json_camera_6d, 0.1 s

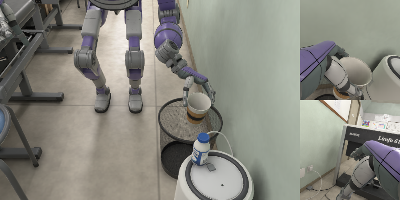R -329 -150 632, 52 84 14, 10 10 -99, 96, tips 15 -12 123, 21 106 124, 4 106 125, -13 107 122. L 174 10 921, 3 99 -12, -100 2 -5, 75, tips 15 0 125, 21 -92 126, 4 -89 126, -12 -86 122. Camera 1008, 2 -77 -64
{"right": {"position": [-0.329, -0.150, 0.632], "rotation": [0.848, -0.529, 0.033, 0.104, 0.104, -0.989], "gripper": 0.096, "thumb": [0.015, -0.012, 0.123], "index": [0.021, 0.106, 0.124], "middle": [0.004, 0.106, 0.125], "ring": [-0.013, 0.107, 0.122]}, "left": {"position": [0.174, 0.010, 0.921], "rotation": [0.046, -0.119, -0.992, -0.999, 0.023, -0.049], "gripper": 0.075, "thumb": [0.015, 0.000, 0.125], "index": [0.021, -0.092, 0.126], "middle": [0.004, -0.089, 0.126], "ring": [-0.012, -0.086, 0.122]}}

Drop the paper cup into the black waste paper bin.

{"right": {"position": [-0.329, -0.151, 0.632], "rotation": [0.848, -0.528, 0.034, 0.104, 0.104, -0.989], "gripper": 0.096, "thumb": [0.015, -0.012, 0.123], "index": [0.021, 0.106, 0.124], "middle": [0.004, 0.106, 0.125], "ring": [-0.013, 0.107, 0.122]}, "left": {"position": [0.167, 0.025, 0.966], "rotation": [0.065, -0.112, -0.992, -0.997, 0.030, -0.068], "gripper": 0.060, "thumb": [0.015, -0.004, 0.126], "index": [0.021, -0.091, 0.126], "middle": [0.004, -0.086, 0.125], "ring": [-0.012, -0.087, 0.122]}}
